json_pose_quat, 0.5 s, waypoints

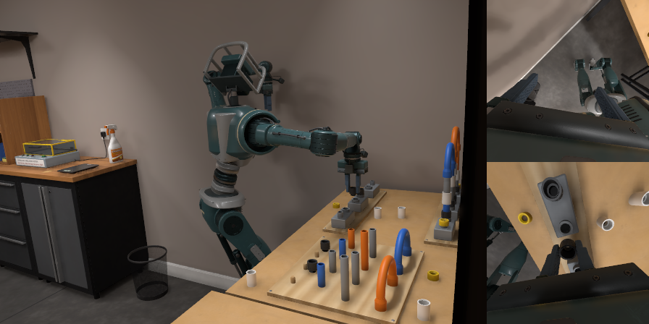R 396 -338 98, -1 -1 -100, 58 -82 0, 30. L 302 269 412, 0 -1 -100, -27 -96 1, 110. Base. Camera -539 -1703 585, 32 92 -21, 94 -34 -8
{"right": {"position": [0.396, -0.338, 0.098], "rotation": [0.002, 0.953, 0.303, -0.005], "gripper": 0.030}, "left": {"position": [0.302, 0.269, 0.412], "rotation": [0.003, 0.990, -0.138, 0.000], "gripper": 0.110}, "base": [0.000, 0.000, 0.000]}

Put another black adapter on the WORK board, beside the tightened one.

{"right": {"position": [0.415, -0.324, 0.081], "gripper": 0.000}}
